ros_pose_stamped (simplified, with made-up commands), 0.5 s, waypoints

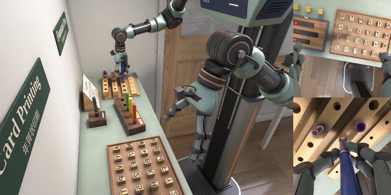R 364 -459 92, -1 -1 -100, -85 -52 2, 7, tips 0 -11 145, 12 15 146, -12 11 145. L 401 265 269, 37 0 -93, 0 -100 0, 126, tips 0 75 145, 12 -74 147, -12 -74 147. Base. Camera 617 559 625, -31 -77 -56, -93 38 0
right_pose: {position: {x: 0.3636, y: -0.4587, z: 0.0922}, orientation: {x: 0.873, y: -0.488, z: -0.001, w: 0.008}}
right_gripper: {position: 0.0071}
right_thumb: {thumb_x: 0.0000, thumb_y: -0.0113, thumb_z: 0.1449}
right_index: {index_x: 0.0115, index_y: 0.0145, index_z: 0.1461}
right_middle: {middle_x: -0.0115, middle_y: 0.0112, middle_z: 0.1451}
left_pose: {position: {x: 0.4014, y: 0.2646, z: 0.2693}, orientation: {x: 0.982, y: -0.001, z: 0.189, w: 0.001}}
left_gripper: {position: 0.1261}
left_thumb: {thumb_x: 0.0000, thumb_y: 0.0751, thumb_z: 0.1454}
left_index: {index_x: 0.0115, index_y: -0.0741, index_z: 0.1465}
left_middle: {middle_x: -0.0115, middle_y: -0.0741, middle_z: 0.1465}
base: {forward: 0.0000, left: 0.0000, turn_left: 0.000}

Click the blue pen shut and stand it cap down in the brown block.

right_pose: {position: {x: 0.3828, y: -0.3733, z: 0.1119}, orientation: {x: 0.992, y: -0.125, z: 0.002, w: 0.009}}
right_gripper: {position: 0.0000}
right_thumb: {thumb_x: 0.0000, thumb_y: -0.0032, thumb_z: 0.1416}
right_index: {index_x: 0.0115, index_y: 0.0070, index_z: 0.1437}
right_middle: {middle_x: -0.0115, middle_y: 0.0063, middle_z: 0.1432}
left_pose: {position: {x: 0.4022, y: 0.2642, z: 0.2685}, orientation: {x: 0.982, y: -0.001, z: 0.189, w: 0.002}}
base: {forward: 0.0001, left: 0.0002, turn_left: 0.000}
